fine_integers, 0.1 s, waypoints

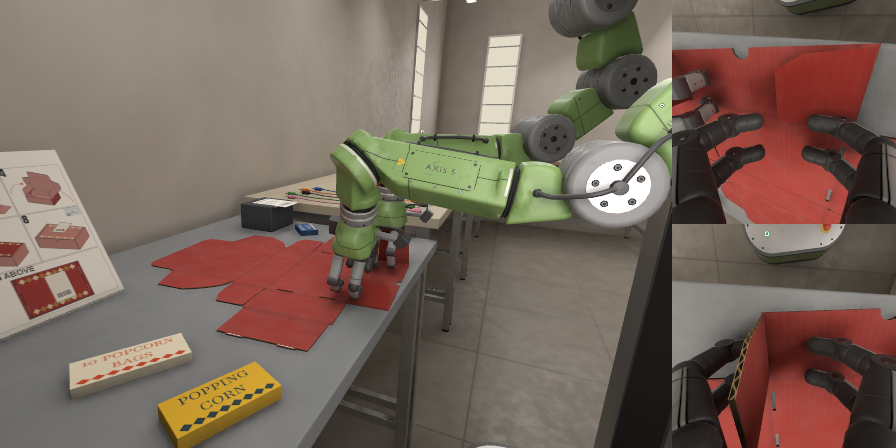R 430 -94 0, 1 2 -100, 8 100 2, 42, tips 18 -29 131, 18 29 130, -18 29 130, -18 -29 130. L 474 56 20, 10 -40 -91, 13 92 -38, 40, tips 18 29 130, 18 -27 130, -18 -27 131, -18 27 130. Base. Camera 344 706 300, 24 -94 -25, -97 -25 2
42965,-9358,5,1305,31305,252,4218,1833,-2930,13068,1842,2888,13025,-1842,2869,13044,-1842,-2877,13049,47397,5587,1979,1592,29549,-6022,3979,1837,2883,13006,1842,-2696,13030,-1842,-2700,13059,-1842,2681,13037,0,0,0

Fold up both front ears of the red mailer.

42699,-9445,-810,1265,31381,40,4663,1834,-2923,13069,1842,3254,13427,-1842,3379,13347,-1842,-2871,13045,47449,5527,2812,1566,29464,-6210,4322,1836,2904,13088,1842,-2949,13029,-1842,-2869,13058,-1842,2850,13036,-44,16,-1
